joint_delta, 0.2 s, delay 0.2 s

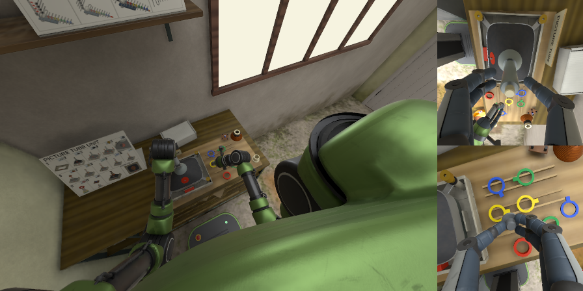R joints 8 -20 116 41 -73 78, 439 -208 912, 44 -9 -90, -18 -98 1, 13, tips 0 -15 145, 12 16 147, -12 15 147. L joints -30 7 119 -16 -88 -159, 484 28 1056, 0 0 -100, 100 -7 0, 46, tips 0 32 146, 12 -31 147, -12 -31 146. Torso joints 739. Base. Camera 94 -30 1730, 47 -23 -85, -43 -90 0

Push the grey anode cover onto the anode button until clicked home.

R210395552398787615487t500525487i500479490m500479490 L501501498501501500499t500500500i500500500m500500501 B500500500
